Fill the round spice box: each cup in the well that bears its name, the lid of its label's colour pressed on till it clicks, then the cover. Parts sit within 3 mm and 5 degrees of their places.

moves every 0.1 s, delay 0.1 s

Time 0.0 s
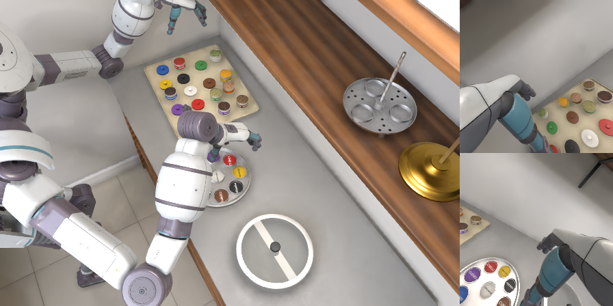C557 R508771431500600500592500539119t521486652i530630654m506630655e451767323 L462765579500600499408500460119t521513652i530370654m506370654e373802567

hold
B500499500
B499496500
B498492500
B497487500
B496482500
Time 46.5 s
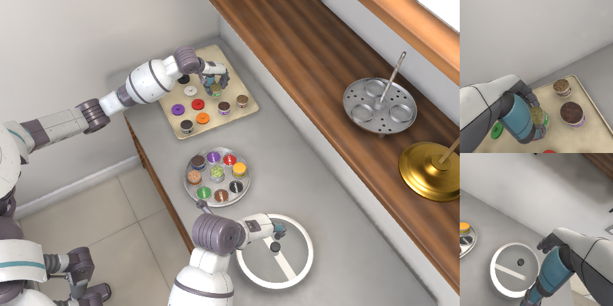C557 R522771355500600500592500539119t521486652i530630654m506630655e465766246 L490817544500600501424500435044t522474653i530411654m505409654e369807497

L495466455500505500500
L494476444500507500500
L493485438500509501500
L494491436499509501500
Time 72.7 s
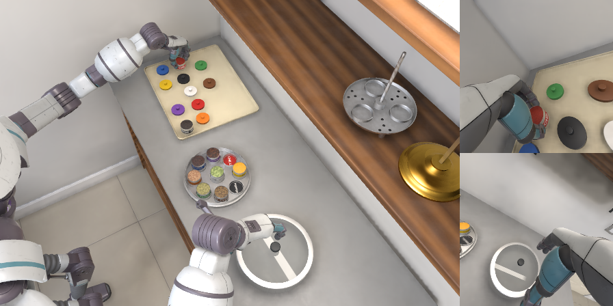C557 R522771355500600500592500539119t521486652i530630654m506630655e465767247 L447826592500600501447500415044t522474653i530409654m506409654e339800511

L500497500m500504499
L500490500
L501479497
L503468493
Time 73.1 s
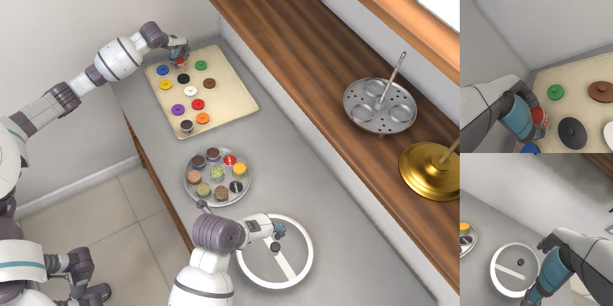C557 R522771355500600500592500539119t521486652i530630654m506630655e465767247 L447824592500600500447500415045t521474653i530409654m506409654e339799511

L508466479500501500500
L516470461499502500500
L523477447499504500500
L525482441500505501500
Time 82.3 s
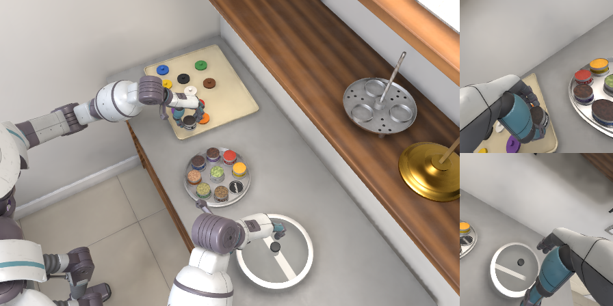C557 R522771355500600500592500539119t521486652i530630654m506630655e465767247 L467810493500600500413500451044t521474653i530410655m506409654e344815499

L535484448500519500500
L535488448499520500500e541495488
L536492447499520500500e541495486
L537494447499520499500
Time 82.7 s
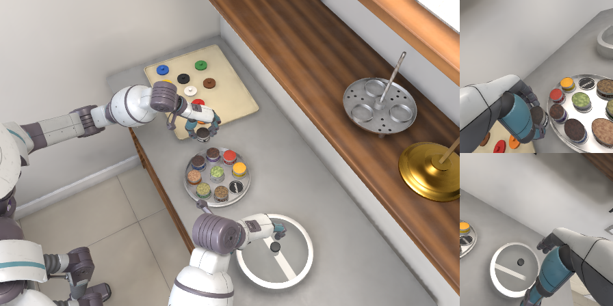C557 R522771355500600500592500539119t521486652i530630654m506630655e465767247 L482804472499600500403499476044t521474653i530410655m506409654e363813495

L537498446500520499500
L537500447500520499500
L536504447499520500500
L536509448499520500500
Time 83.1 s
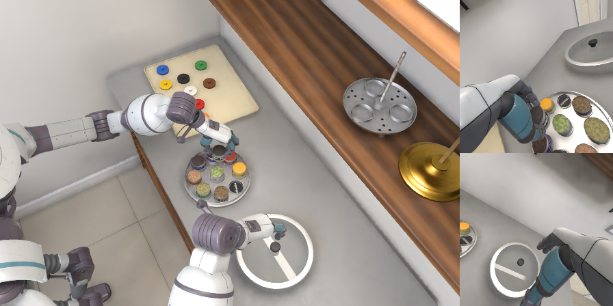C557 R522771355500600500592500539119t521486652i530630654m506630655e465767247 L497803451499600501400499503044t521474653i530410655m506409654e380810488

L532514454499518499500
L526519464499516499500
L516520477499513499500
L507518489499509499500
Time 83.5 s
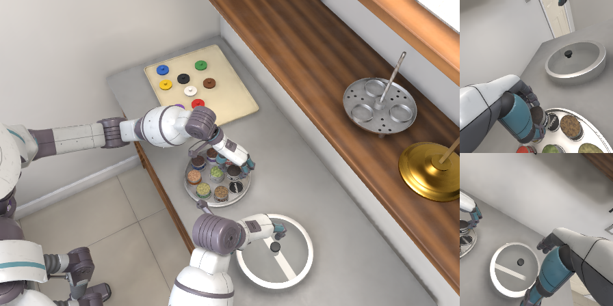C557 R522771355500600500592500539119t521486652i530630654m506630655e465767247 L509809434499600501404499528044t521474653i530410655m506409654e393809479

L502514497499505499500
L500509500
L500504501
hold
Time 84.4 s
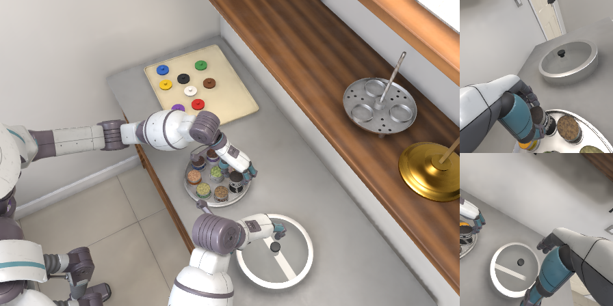C557 R522771355500600500592500539119t521486652i530630654m506630655e465767247 L511815432500600500406500534044t521474653i530410655m506409654e392811477

L501521500
L499520500
L499516500
L500511500
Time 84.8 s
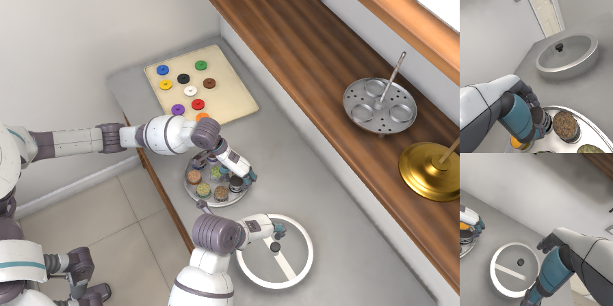C557 R522771355500600500592500539119t521486652i530630654m506630655e465767247 L511823432500600500406500534044t521474653i530410655m506409654e390815476

L500509500
L500505500
hold
L500501500
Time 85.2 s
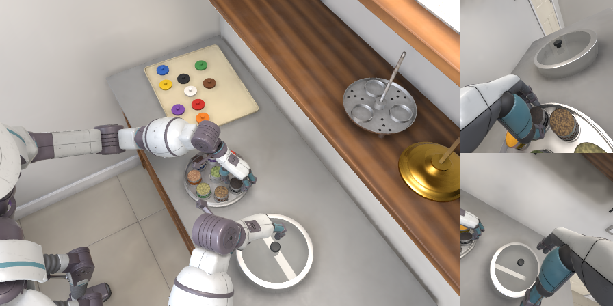C557 R522771355500600500592500539119t521486652i530630654m506630655e465767247 L511827432500600500406500534044t521474653i530410655m506409654e388816475

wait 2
L500502500t501494499i500504499m500502499
Lt501500500i500501500m500501500
Lt500501500i500499500m500499500
L500501500i500499500m500499500
L500499500t500501500i500499500m500498500
L500496500i500498500
L500492500t500505500i500494500m500495500
L500487500t500507500i500492500m500493500
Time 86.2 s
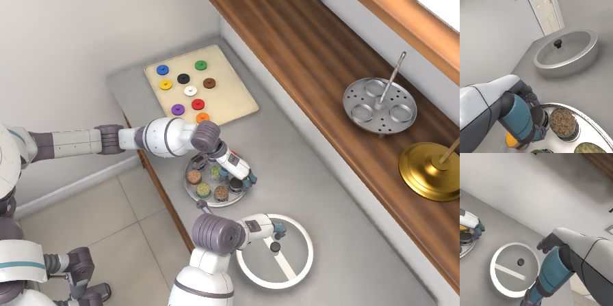C557 R522771355500600500592500539119t521486652i530630654m506630655e465767247 L511826432500600500406500534049t521477653i530408655m506407654e388816475

L500482500t500506500i500494500m500495500
L500479500
L500482500
L500487500
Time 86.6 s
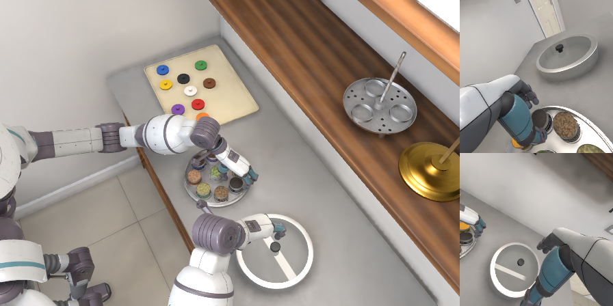C557 R522771355500600500592500539119t521486652i530630654m506630655e465767247 L511820432500600500406500534062t521483653i530401655m505401654e390814476

L500494500
hold
hold
hold
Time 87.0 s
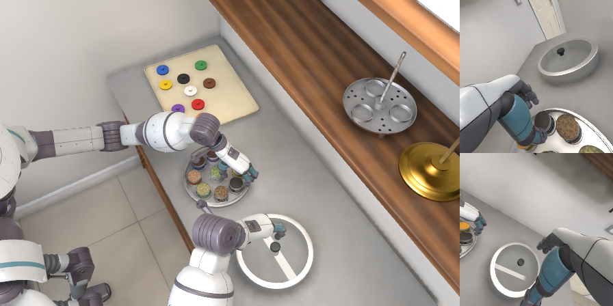C557 R522771355500600500592500539119t521486652i530630654m506630655e465767247 L511817432500600500406500534062t521483653i530401655m505401654e392812477

Lt500503501i498496501m500505498
Lt500512501i496486501m501525486
Lt500522500i494480500m502541462
Lt500526498i493476497m502536452
Lm502519460
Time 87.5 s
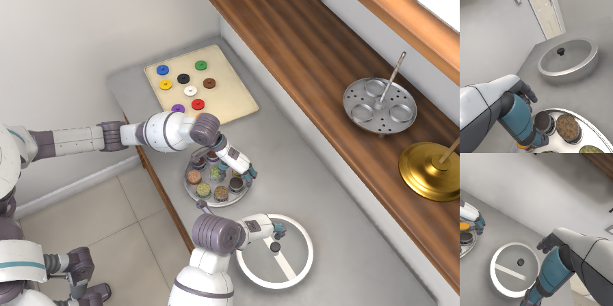C557 R522771355500600500592500539119t521486652i530630654m506630655e465767247 L511817432500600500406500534067t521495654i526387656m506427638e392812476

Lm501505476
hold
Li500499500m500500494
hold
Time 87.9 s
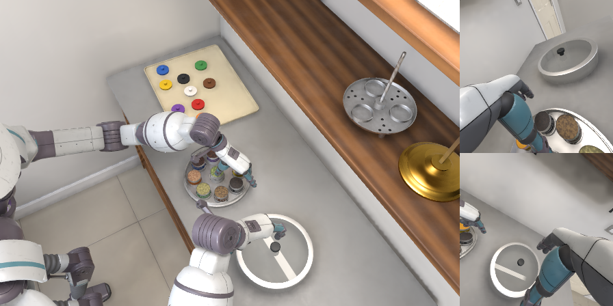C557 R522771355500600500592500539119t521486652i530630654m506630655e465767247 L511817432500600500406500534084t521513652i522371653m508446595e392812476

Lt501495501i500507502
L499495502500498500500t501492501i500510502
L498489505500495500500t500490501i499511501
L494484516500492499500t500490500i500508499
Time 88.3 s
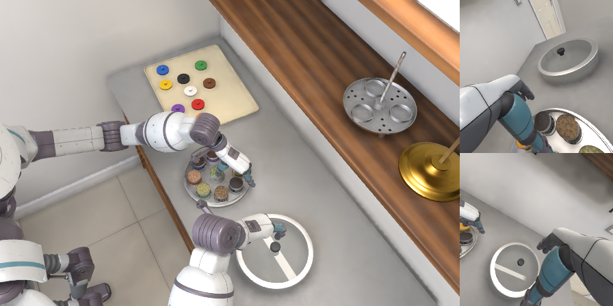C557 R522771355500600500592500539119t521486652i530630654m506630655e465767247 L511816432500600500406500533075t522508653i522380656m508446593e392812477

L490482528500489499500t500489500
L483485544500488499500t500489500i500505499
L479488556500487499500t500490500i500507500
L477494563501487499500t500490496i500510496
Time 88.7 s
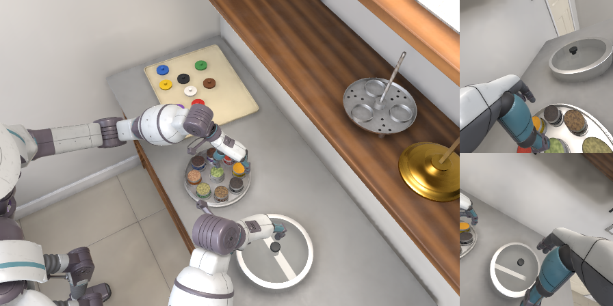C557 R522771355500600500592500539119t521486652i530630654m506630655e465767246 L507809442501600500402501520058t522495653i522389655m508446593e388811481

L476497564500487499500t501489489i501510490
L476501563500488499500t502490484i502510485
L476504563500488499500t502492485i503509485
L477506563501487499500t501493490i502509490
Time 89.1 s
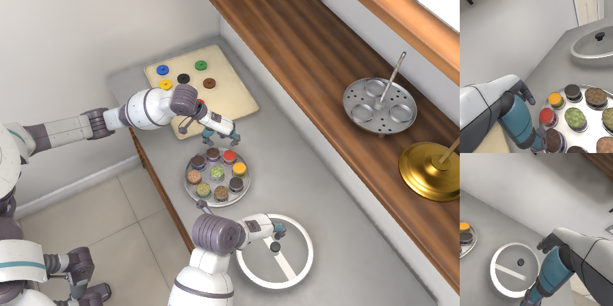C557 R522771355500600500592500539119t521486652i530630654m506630655e465767246 L496808468503600500400503502036t523481643i523403645m508446593e373811492

L477509563501487499500t500492495i501509495
L477512562501487500500t500496498i500503499
L477515561500487499500i500503500
L478520559500487499500
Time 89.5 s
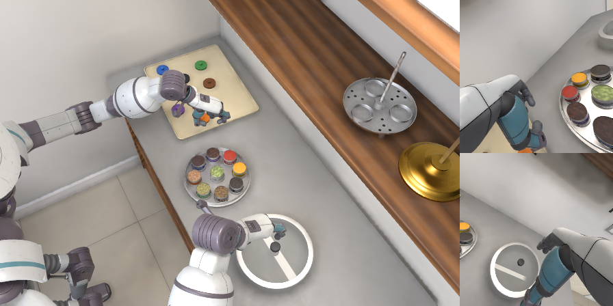C557 R522771355500600500592500539119t521486652i530630654m506630655e465767246 L487811493505600501401505484022t524472633i525413635m508446593e358811499

L479526556501488499500t500498500i500502500
L484530543501489499500t500499500
L490533525501490499500t500497499i500503499m500500499
L496528509501492499500t500499500i500501500m500499500
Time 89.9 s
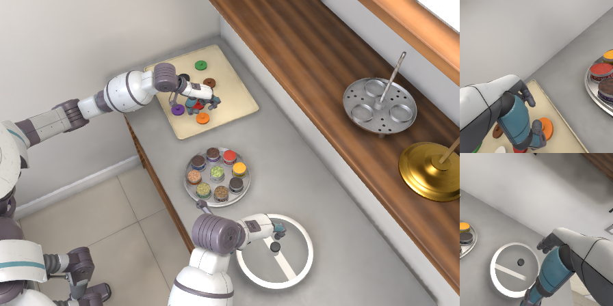C557 R522771355500600500592500539119t521486652i530630654m506630655e465767246 L478821515506600502406506468020t524471633i525415635m508446593e345812501

L500520502501495500500t500499500i500501500
L501511499t500499501i500499501m500500501
L501507499t500499500i500499500
hold
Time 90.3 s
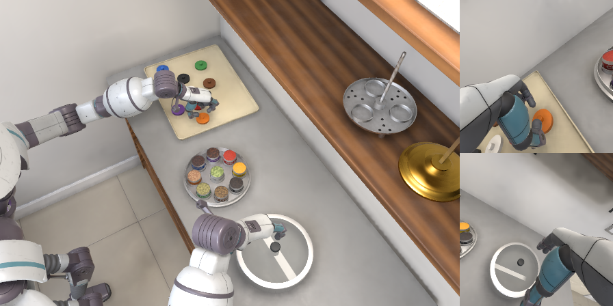C557 R522771355500600500592500539119t521486652i530630654m506630655e465767246 L477829517506600503408506461018t524469633i525416635m508445593e342815499

hold
hold
L499506500t500499500i500501500
L499512501t500496500i500504500
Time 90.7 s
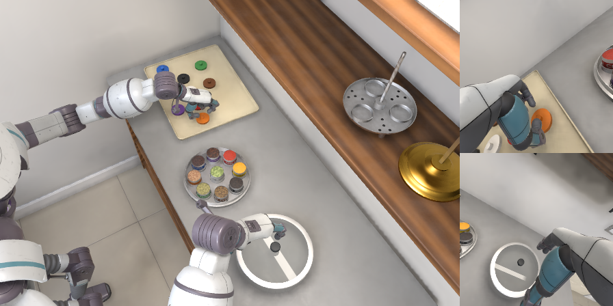C557 R522771355500600500592500539119t521486652i530630654m506630655e465767247 L477830517506600503408507461018t524469633i526415635m508446593e342816498

L499514501t500495500i500505500
L500510500i501505500
L500505500i501505500
L500502500t500499500i501505500
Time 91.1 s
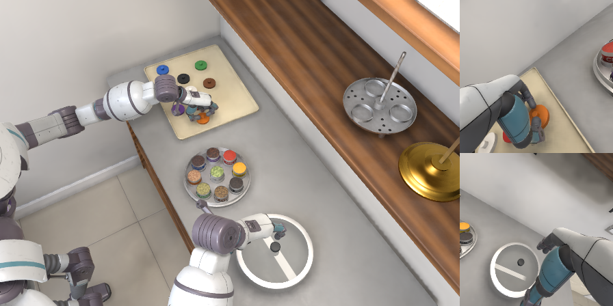C557 R522771355500600500592500539119t521486652i530630654m506630655e465767247 L477835518506600503408506461011t524464633i526420635m508446593e341817497

L500501500t500498500i500505500
Lt500498500i500505500
Lt500497500i500505500
Lt500496500i501505500
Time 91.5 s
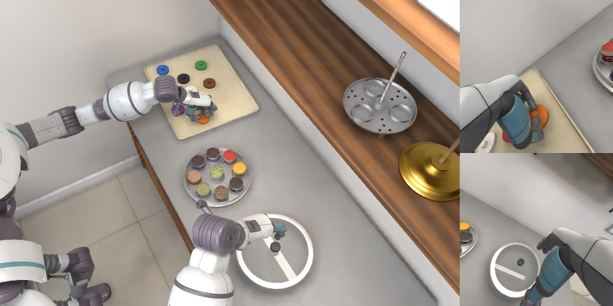C557 R522771355500600500592500539119t521486652i530630654m506630655e465767247 L477835518506600503408507461006t524462633i527426635m508446593e341817497

Lt500496500i501505500
Lt500501500i500501500
Lt500498499i500502499m500500499
Lt501495498i501504497m500501496
Lt501493497i501506496
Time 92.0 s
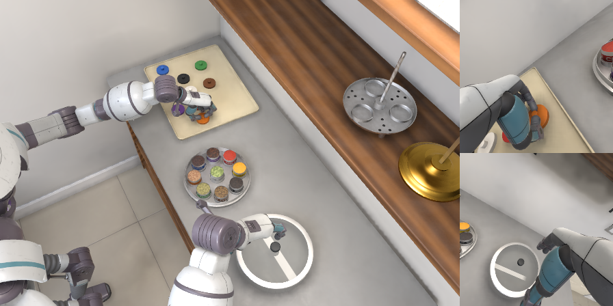C557 R522771355500600500592500539119t521486652i530630654m506630655e465767247 L477835518506600503408507461003t524461633i527430635m508446593e341817497

Li501505497m500500496
Lt500495499i500505499m500500496
L500496500t500497500i500503500m500500496
L500490500m500500496
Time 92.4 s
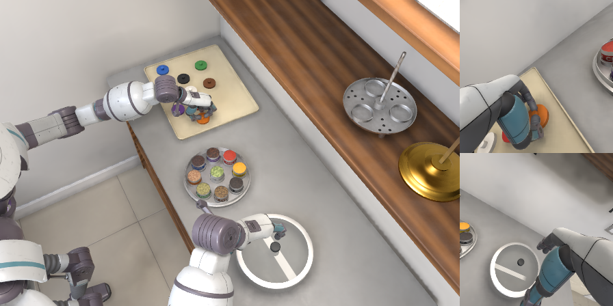C557 R522771355500600500592500539119t521486652i530630654m506630655e465767247 L477835518506600503408507461001t524460633i527430635m508446587e341817497

L500480496i501503498m500500496
L499471488e504491507
L497466473500502500500m500499498
L496468457500503500500
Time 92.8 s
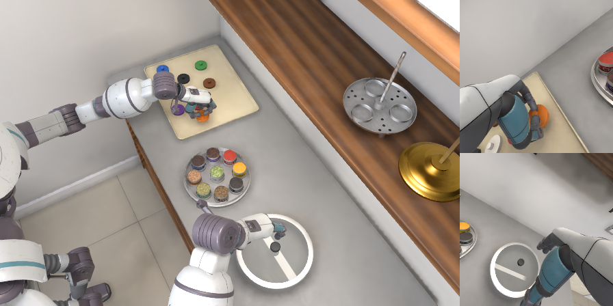C557 R522771355500600500592500539119t521486652i530630654m506630655e465767247 L476826515506600503408507461002t524460633i528430635m508446583e342815499

L496473444500503500500t501496498i500504498m500499499
L495478438500503500500t501495498m500499498
L495482436499504501500i501505498
L495487435499504501500t501494498m500499498
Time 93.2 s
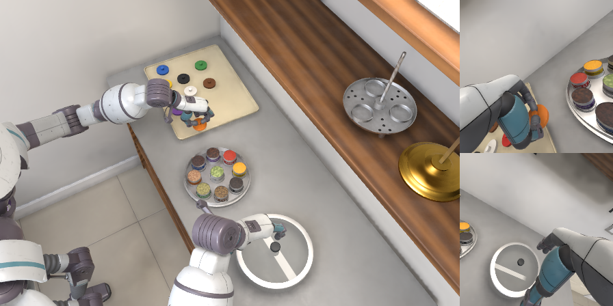C557 R522771355500600500592500539119t521486652i530630654m506630655e465767247 L475816492507600503407508465002t524460633i527430635m508445581e345816498

L495489435499503501500t501493497i501506497
L495493434499503501500
L495496434500504500500t501492497i501508496m500500499
L495501434500504500500
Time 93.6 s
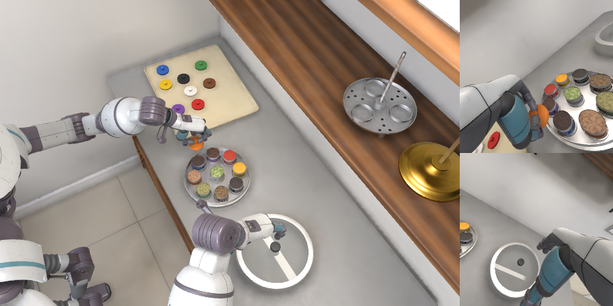C557 R522771355500600500592500539119t521486652i530630654m506630655e465766247 L474812466507600502405507469002t524459633i527430635m508444579e353820492

L495507441499504501500
L496513454499503501500
L497517471
L499516486500502500500
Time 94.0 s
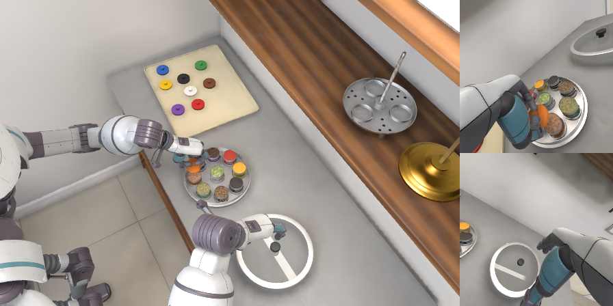C557 R522771355500600500592500539119t521486652i530630654m506630655e465766247 L472815444507600502404507473002t524459633i527430635m508444579e359825483

L500512496
L500508500t501495498i501505497
L500504500t501496499i501504498
Lm500501501
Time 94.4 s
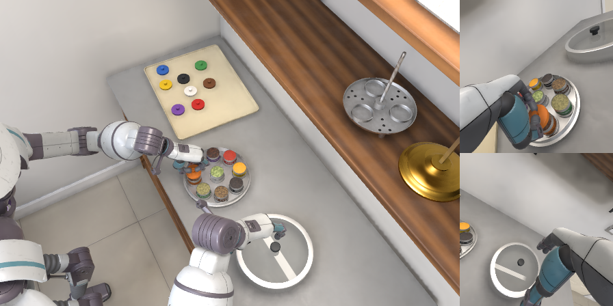C557 R522771355500600500592500539119t521486652i530630654m506630655e465767247 L472820442507600502404507475002t524459633i527430635m508444579e357828481

Lm500501502
L500500500
hold
L500501500
L500506500
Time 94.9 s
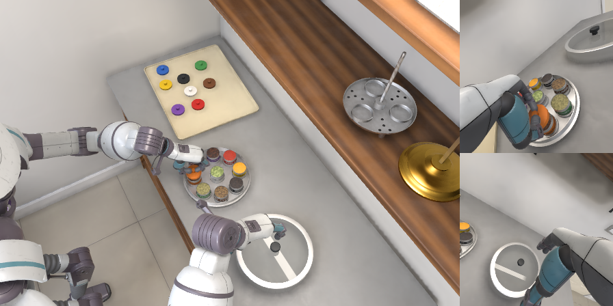C557 R522771355500600500592500539119t521486652i530630654m506630655e465767246 L472820442507600502404507475002t524460633i527430635m508445581e357828481

L500511500
L500514500
L500513500
L500512499
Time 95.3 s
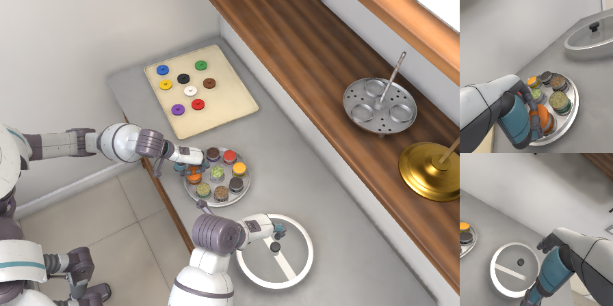C557 R522771355500600500592500539119t521486652i530630654m506630655e465767246 L472824442507600502404507475002t524460633i527430635m508445581e355829481

L500510500e494501501
L500509500e495500502
L500510500m500500501
L500513500m501500500
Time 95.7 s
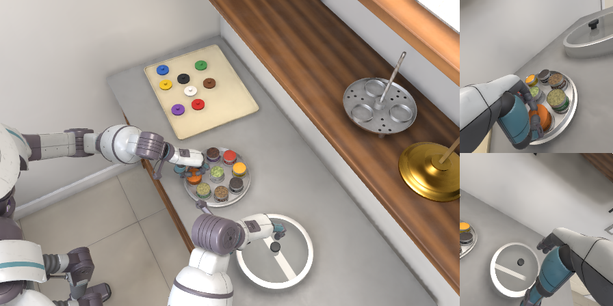C557 R522771355500600500592500539119t521486652i530630654m506630655e465766246 L472827442507600502404507475002t524459633i527430635m508445581e353829481

L500515501t502495499i501506498m500499499
Lt501494499i501507498
Lt501493499m500499498
Li501508498
hold
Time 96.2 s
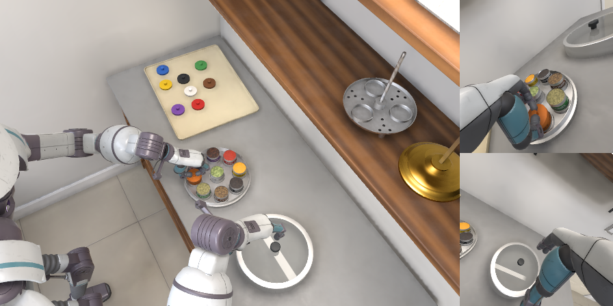C557 R521771355500600500592500539119t521486652i530630654m506630655e465767246 L472827442507600502404508475002t524459632i528430634m509444579e353830481

hold
L501509500t500496500i500504499
L501504500t500500499i500501500
L501500500t500501500i500499500
L500495501
L500489500t500501500i500498500
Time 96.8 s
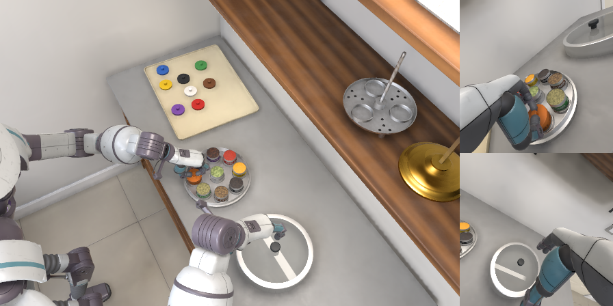C557 R522771355500600500592500539119t521486652i530630654m506630655e465767247 L472827442507600502403507475003t524460631i527430634m509444579e353830481

L499482501500499500500t500501500
L498475507500498500500t500505500i499495500m500500501
L496469517500496500500t500508501i498489500m500501506
L492472536500494500500t500508502i498488500m500500507
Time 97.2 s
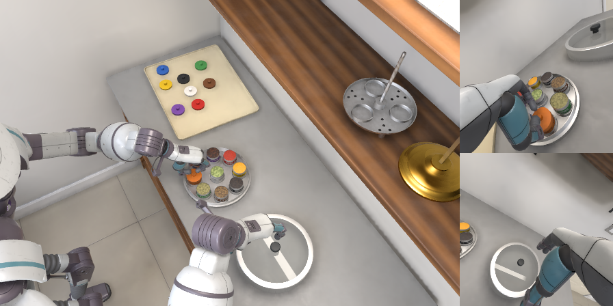C557 R522771355500600500592500539119t521486652i530630654m506630655e465767247 L472821443507600502404507474007t524463632i527427635m509444579e356828482

L487480553500493500500t501504501m500500507
L484490564500492501500m500500507e471485528
L483495566500491501500t500499500i500499501m500501506e467485526
L484499566500491500500t500499500m500501505e465486523
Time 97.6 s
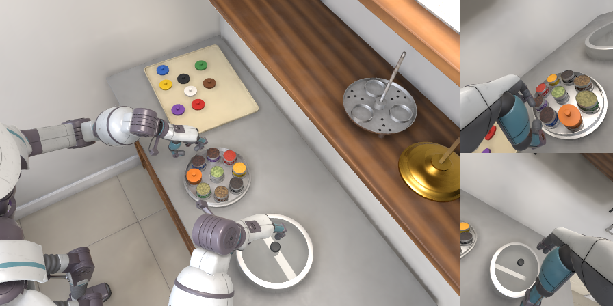C557 R522771355500600500592500539119t521486652i530630654m506630655e465767246 L467812462507600502407507465020t524470633i525415635m509444588e351823490

L485503566500491500500
L485506565501491500500
L484508565501491500500
L484511565501492500500
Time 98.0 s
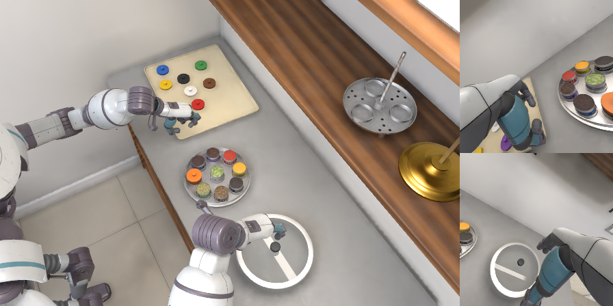C557 R522771355500600500592500539119t521486652i530630654m506630655e465767246 L460812488506600503412507453019t524469633i525415636m509445592e337818497

L484514565500492500500
L485519563500491500500
L486522560501491500500
L489525548501492500500
